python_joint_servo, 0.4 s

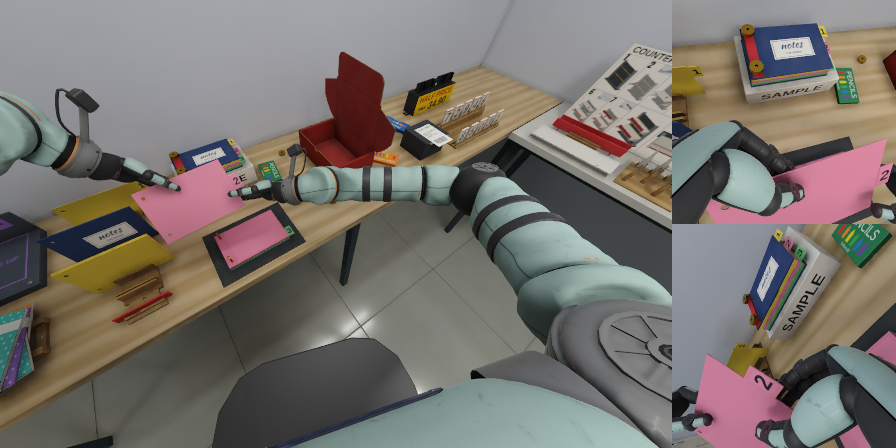R joints 71 39 -74 93 -69 10 -89, 513 100 169, -16 97 19, 64 25 -73, 24, tips 13 21 105, 18 58 105, 3 57 105. L joints 60 68 -38 99 123 -92 118, 519 200 207, -25 -79 -57, -64 -31 71, 0, tips 13 -34 104, 18 -43 105, 4 -44 105. Torso joints 231. Base. Camera 141 -19 544, 54 -17 -82, -25 -97 4
right.servo_j([1.236, 0.683, -1.297, 1.623, -1.208, 0.171, -1.554])
right.gripper.move(0.024)
right.move_thumb(0.013, 0.021, 0.105)
right.move_index(0.018, 0.058, 0.105)
right.move_middle(0.003, 0.057, 0.105)
left.servo_j([1.052, 1.182, -0.662, 1.729, 2.152, -1.603, 2.059])
left.gripper.move(0.000)
left.move_thumb(0.013, -0.034, 0.104)
left.move_index(0.018, -0.043, 0.105)
left.move_middle(0.004, -0.044, 0.105)
torso.move(0.231)
base.move(0.000, 0.000, 0.000)

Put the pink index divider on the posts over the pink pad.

right.servo_j([1.242, 0.682, -1.306, 1.622, -1.209, 0.164, -1.545])
right.gripper.move(0.013)
right.move_thumb(0.013, 0.027, 0.105)
right.move_index(0.017, 0.053, 0.105)
right.move_middle(0.003, 0.052, 0.105)
left.move_thumb(0.014, -0.046, 0.100)
left.move_index(0.017, -0.035, 0.102)
left.move_middle(0.004, -0.040, 0.103)
